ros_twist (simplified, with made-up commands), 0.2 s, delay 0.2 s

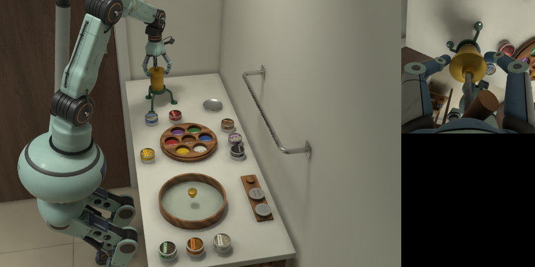R 305 345 188, 0 0 -100, 0 -100 0, 74, tips 0 -44 146, 42 17 146, -36 27 146. Base. Camera 152 -1455 1247, 15 77 -62, 98 -18 2

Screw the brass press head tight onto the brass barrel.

twist: {linear: {x: -0.001, y: -0.001, z: 0.095}, angular: {x: 0.00, y: 0.00, z: 0.00}}
gripper: {position: 0.105}
thumb: {thumb_x: 0.000, thumb_y: 0.006, thumb_z: 0.001}
index: {index_x: -0.006, index_y: -0.001, index_z: 0.001}
middle: {middle_x: -0.010, middle_y: -0.007, middle_z: -0.001}
cmd_vel: {linear: {x: 0.000, y: 0.000}, angular: {z: 0.00}}
